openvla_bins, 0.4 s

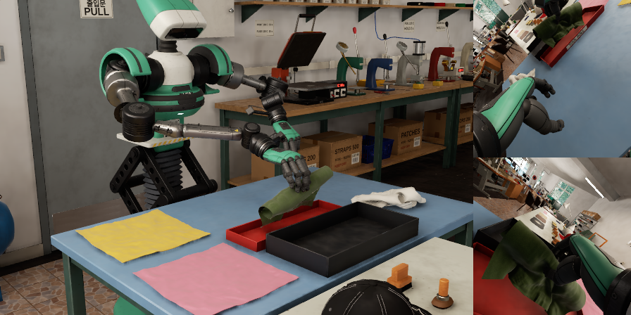R 178 83 1506, 33 93 -13, 58 -31 -75, 16, tips 17 30 124, 21 61 125, 4 61 125, -13 57 123, -28 58 109. L 162 11 1890, 1 98 22, -44 -19 88, 60, tips 15 -9 124, 24 -84 125, 6 -84 125, -10 -40 66, -21 -39 59. Base. Camera 555, -1 -97 -23

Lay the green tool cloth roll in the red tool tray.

149 138 106 128 128 128 2 128 128 128 128 128 128 128 128 128 128 128 128 128 128 128 128 128 128 128 128 128 161 128 128 128 128 128 128 128 128 128 128 128 128 128 128 128 128 128 128
